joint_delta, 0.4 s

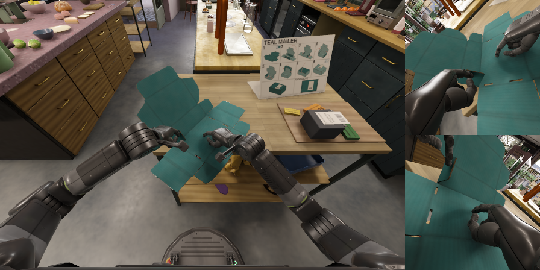R joints 22 23 -36 107 25 -57 13, 484 -51 841, 20 20 -96, 83 48 28, 0, tips 33 78 94, 29 110 121, 5 40 64, -10 37 58, -22 37 54. L joints 38 36 -48 130 23 -95 50, 415 123 922, 6 1 -100, -99 15 -6, 0, tips 32 -78 95, 30 -112 121, 6 -40 64, -9 -38 59, -22 -38 55. Torso joints 313. Base. Head 0 49. Camera 80 0 1400, 64 0 -77, 0 -100 0

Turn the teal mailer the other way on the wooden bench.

R529500503517516441508500t500500500i498488504m500500500r500501500l500500500 L416564498571428559537500t500500500i499501500m500500500r500500500l500500500 B500500500 E501500
